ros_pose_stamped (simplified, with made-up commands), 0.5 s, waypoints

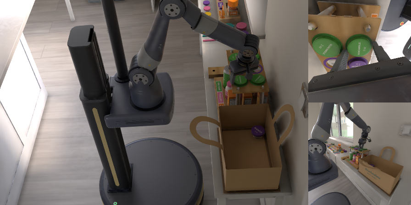R 468 -9 210, -9 22 -97, -94 -34 1, 64. Base. Camera 257 -1338 1468, -9 69 -72, 99 2 -11
pose: {position: {x: 0.4681, y: -0.0089, z: 0.2103}, orientation: {x: -0.813, y: 0.570, z: 0.103, w: 0.065}}
gripper: {position: 0.0638}
base: {forward: 0.0000, left: 0.0000, turn_left: 0.000}

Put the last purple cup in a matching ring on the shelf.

pose: {position: {x: 0.4719, y: -0.0196, z: 0.2672}, orientation: {x: -0.845, y: 0.525, z: 0.085, w: 0.048}}
